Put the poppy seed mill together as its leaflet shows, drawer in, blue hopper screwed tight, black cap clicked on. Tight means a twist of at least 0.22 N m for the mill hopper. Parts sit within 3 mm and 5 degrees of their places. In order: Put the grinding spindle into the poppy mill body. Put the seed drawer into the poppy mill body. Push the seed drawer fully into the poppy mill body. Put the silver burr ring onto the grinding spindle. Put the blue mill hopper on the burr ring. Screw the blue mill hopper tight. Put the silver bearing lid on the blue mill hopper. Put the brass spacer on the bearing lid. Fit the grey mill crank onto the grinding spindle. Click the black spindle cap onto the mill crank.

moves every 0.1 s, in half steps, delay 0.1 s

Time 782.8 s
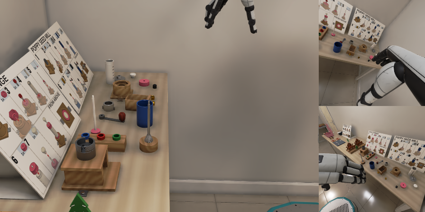C527 R565566548500600500409500541136t521485675i530648677m506649678r482650673l460647646e683486483

hold
B502503500
B507509500
R499500499 B514518500
B522527501
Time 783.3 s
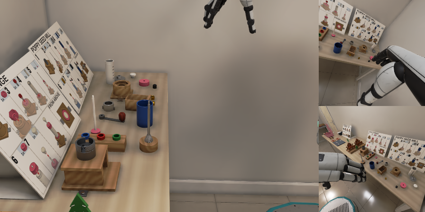C527 R563566547499600500409499541136t521484675i530648677m506649678r482650673l460647646e681486482

B528535501
B533542500
B536546500
B539550501
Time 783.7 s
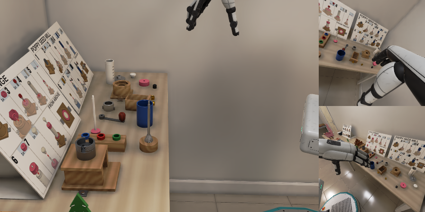C527 R544566537499600500409499541136t521484675i530648677m506649678r482650673l460647646e665486474

B540551501
B541551501
B539549501
B536546501
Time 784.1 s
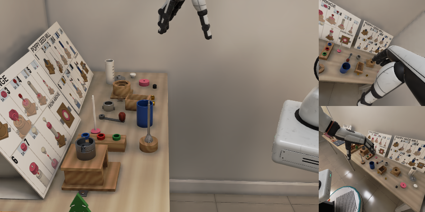C527 R518566524500600500408500540136t521484675i530648677m506649678r482650673l460647646e640486461

B532540500
B527534500
B521527500
B514518501
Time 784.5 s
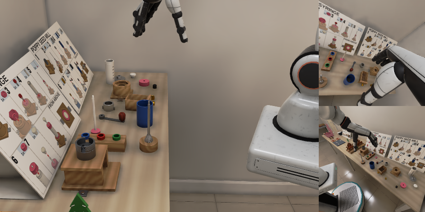C527 R499566513500600500408500540136t521484675i530648677m506649678r482650673l460647646e619486450

B506508500
hold
hold
hold
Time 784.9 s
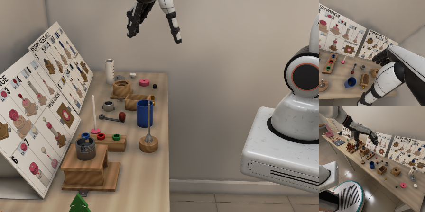C527 R496566512500600500408500540136t521484675i530648677m506649678r482650673l460647646e614486447

hold
hold
Ri498500500m500486500r500495501
Ri495500500m500451489r500467498l502482507
Ri493500499m502423457r502420471l506440504
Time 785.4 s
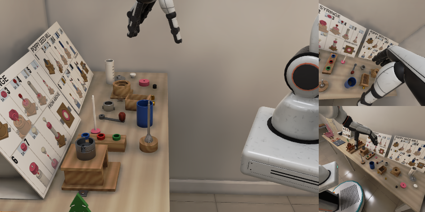C527 R496566512500600500408500540136t521485675i529648677m506639678r482646673l460646646e614486447

Ri494500499m503434436r503418436l510413471
Rm503467449r502451429l508434436
Rr501488454l503473441
Rm500498491r501500484l500499469
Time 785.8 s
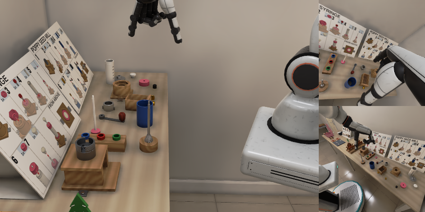C527 R496566512500600500408500540099t521484675i522648676m508562614r485556603l470553603e614486447

Rm501500493r501501496l501501494
Rr501500498l501500497
Rl501500498
Rr500500499
Rl500501499
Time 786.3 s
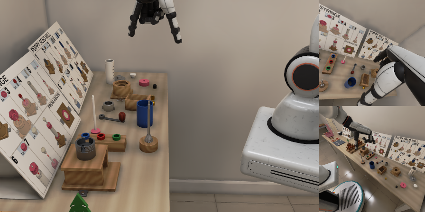C527 R496566512500600500408500540099t521484675i522648676m509562605r486557594l470555586e614486447

Rl500501499
Rt500501500i500495501
R501500499t500506501i500486502
R502502493500502500500t500511502i500482502
R501504489500506500500t500515501i500485501
R499508484500508500500t500513500i500487500
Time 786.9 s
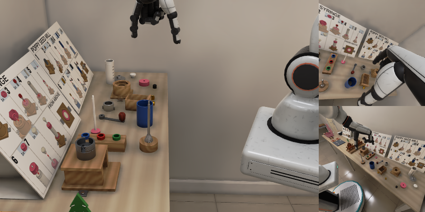C527 R496567511500600500409500541086t522491676i522634678m509562605r486557594l470556585e615486447

R500512482500508500500t500510500i500489500
R501512480501510501500t500510500i500488500
R501514480501512501500t500512500i500488494
R501516477501514501500t500510500i500488488
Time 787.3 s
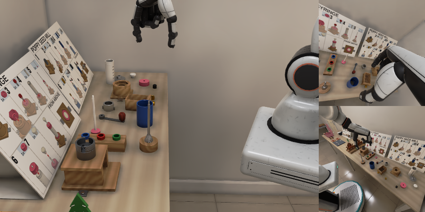C527 R496569507499600500412499547062t522506677i522618678m509562605r486557594l470556585e617487447

R501518477501516501500t500510500i502488480
R501518477500518500500t500509495i502490485
R500518479500518500500t500510488i502492492
R500518479500518500500t501510482i500497498
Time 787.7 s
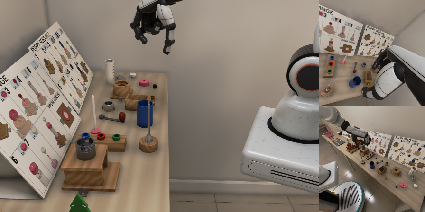C527 R496573502499600501418498557039t522520676i524600658m509562605r486557594l470556585e620487447

R500518479500518500500i500497500
R500520479500520500500t501508490
R501520477501522501500t499502501i500497499r500500499
R501520477501522501500t499498501i500500499r499500500
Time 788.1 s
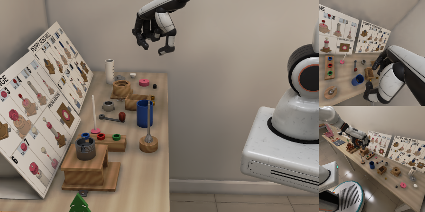C527 R495577498498600501427498569026t523531658i524596657m509562605r486557594l470556585e620487450

R500522476500524500500t501502498
R499524474500528500500
R499528472501532501500t501504497
R500530470503534500500t501503499
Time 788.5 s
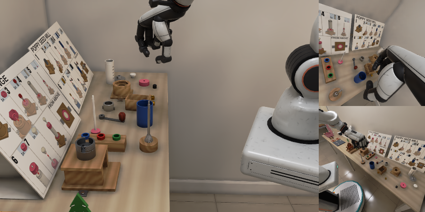C527 R495582492497600503442496582023t523534656i524596656m509562605r485557594l470556585e618487453

R499534466501536499500t501507498i501495499m500500498r500500498l500500498
R499538463500538500500t500501500i500500501m500500499r500500499l501500500
R499540463501538499500t500499500i500501501m500500501r500500501
R499540466501536499500t500498501
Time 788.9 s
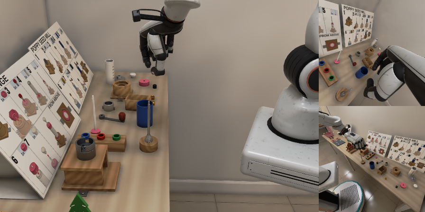C527 R495589485497600505467494594016t524539654i525593656m509562604r485557592l470556584e607485455

R499536472500530500500
R501534475499526499500
R501528477499520499500
R501526483499516499500
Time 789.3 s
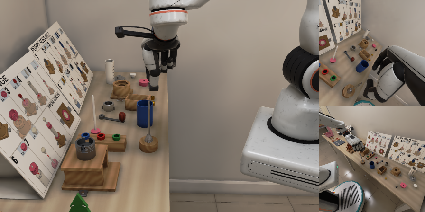C527 R495597478498600507491493599020t524538655i524596657m509562606r486557594l470556585e594486454

R501522489500512500500
R500520492500508500500
R502514496499506499500
R501510499
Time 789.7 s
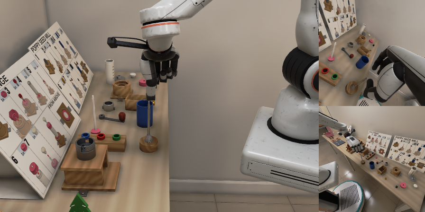C527 R494603475499600507501493600020t524538655i524596657m509562606r486557594l470556585e587487452

R501506501500502500500
hold
hold
hold
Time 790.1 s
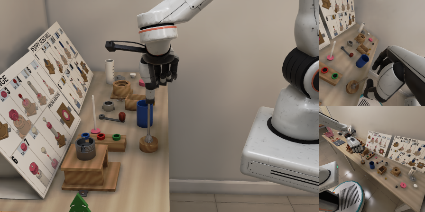C527 R494604475500600507503493600020t524538655i524596657m509562606r486557594l470556585e585487452

hold
hold
R504498502
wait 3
R500518500t500506500i500496500
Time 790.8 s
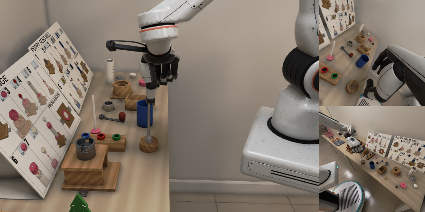C527 R495604475500600507503493600020t524538655i524596657m509562606r486557594l470556585e585487452

R497536500i500495500
R499548499499500501500i500495500
R501550501t500503498i500497498m500500499r500500499l500500499
R504544502t500498500i500498500m499500500r501500500l500500499
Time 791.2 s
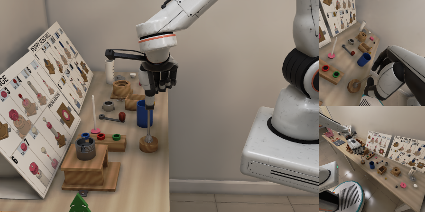C527 R494611475500600507503493600012t524543655i524591657m509562606r486557594l470556585e580488451

R503532500t500498499i500498499
R501516501t500504498i501493498m500500497r500501497l500500498
R501504501t500501500i500499500m500501500r499500500l500500501
Ri500501501
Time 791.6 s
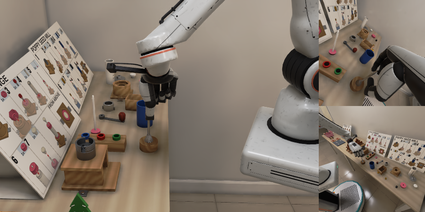C527 R494619475500600507503493600010t524543654i525588655m509561604r486557593l470556584e576489450

Rm500500502r500500502
Rt500502501i500498501m500500501
Rt500505500i500495500
Rt500506500
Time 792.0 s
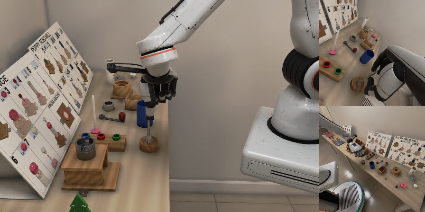C527 R494619475499600507503493600009t524545655i525588657m509562605r486557594l469556585e576489451

Ri501494500
Ri501495500
Rt500502500i501495500
Rt500503500i500495500
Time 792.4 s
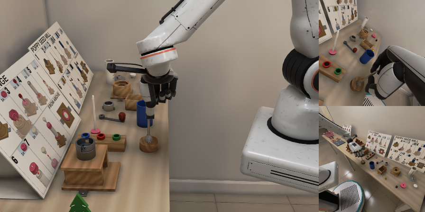C527 R494619475499600507503493600000t524550655i526581657m509562605r486557594l469556585e576489451

Rt500504500i500495500
Rt500504500i500495500
Rt500501499i500498498r500500499l501500499
Rt501504497i501495496m500500496r500500496l501500497
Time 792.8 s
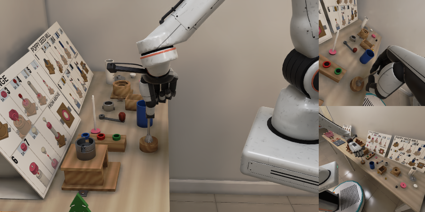C527 R494618475499600507503493600000t524552655i526578658m509562605r486557594l469556585e576489451

Rt501507495i502492494l501501496
Rt501508496m500500495r500500496l501501496
Rt501508497i501492497m500500495r500500496l501501496
Ri501492497r500500496
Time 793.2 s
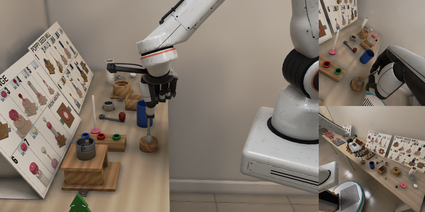C527 R494619475499600507503493600000t524553654i527577656m509562600r486557589l470557580e576489450

Rm500500496r500501496l500501497
Rm500500496r500501496l500501497
R501496501
R501482501m500500496r499501496l500501497
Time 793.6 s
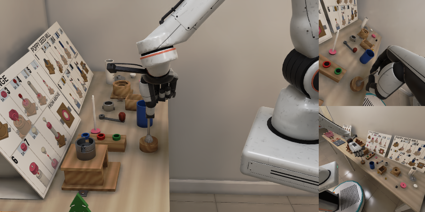C527 R494619475499600507503493600000t524553654i526576657m509562595r486558584l470558576e576489450

R501466501m500500496l500501497
R501454499
R496450496m500502498r500502498l500501498
R480440480501502499500
